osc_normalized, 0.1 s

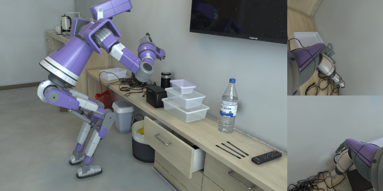R 561 -92 817, 34 71 -62, 82 -54 -17, 51, tips 16 2 124, 15 91 125, 6 43 75, -10 41 66. L 439 400 835, 78 -59 -23, -48 -79 38, 96, tips 15 12 123, 21 -106 124, 4 -106 125, -13 -107 122. Camera -477 -1629 1145, 49 81 -32, 86 -51 2

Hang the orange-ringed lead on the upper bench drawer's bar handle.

[-0.024, 0.081, -0.037, -0.086, -0.006, 0.053, 0.09, 0.001, 0.012, -0.014, 0.000, -0.020, -0.022, 0.000, 0.000, 0.000, 0.000, 0.000, 0.000, 0.000, 0.000, 0.000, 0.000, 0.000, 0.000, -1.00, 0.000, 0.000, 0.000, 0.000, 0.000, 0.000, 0.000, 0.000, 0.000, 0.000, 0.000, 0.000]
